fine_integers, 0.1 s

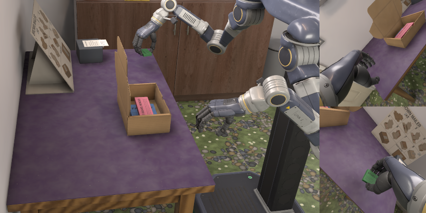R 458 -419 84, 0 0 -100, 96 29 0, 37, tips 16 19 124, 20 71 125, 4 71 125, -13 70 122, -28 67 109. L 399 332 155, 24 -11 -97, -88 41 -26, 40, tips 15 -19 124, 21 -74 125, 4 -75 125, -13 -75 122, -27 -77 109. Base. Camera 834 1360 876, -22 -83 -51, -97 21 7
45810,-41875,8418,18719,25175,19,3716,1561,1887,12440,2049,7120,12528,362,7087,12519,-1252,7043,12154,-2791,6710,10935,39859,33188,15534,-16040,25142,-3370,4013,1481,-1937,12442,2115,-7440,12528,397,-7459,12512,-1260,-7480,12187,-2715,-7697,10910,0,0,0

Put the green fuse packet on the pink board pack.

45780,-41894,12338,18734,25198,25,2218,1489,3392,12142,2072,6314,12353,385,6639,12412,-1232,6865,12103,-2796,6692,10933,39847,33175,15528,-16043,25139,-3371,4037,1503,-1972,12444,2117,-7395,12520,394,-7460,12521,-1262,-7463,12184,-2718,-7680,10911,-15,9,1
